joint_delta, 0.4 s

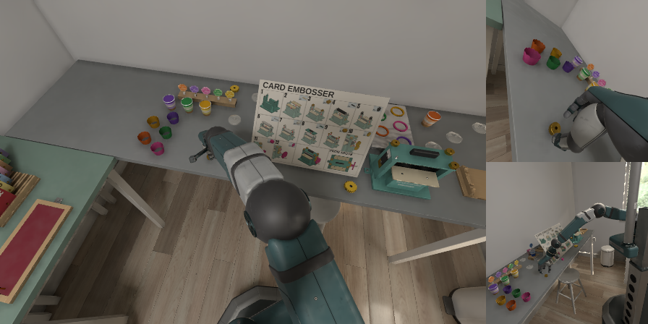R joints -88 63 64 16 0, 66 741 893, 0 0 -100, 3 100 0, 22, tips 15 21 124, 15 72 125, 6 44 74. Torso joints 681. Base. Head 64 58. Camera -30 235 1618, 23 48 -85, 90 -43 0

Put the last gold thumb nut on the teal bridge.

R500521491488500500t500500500i500501500m500500500 B500500500 E500500
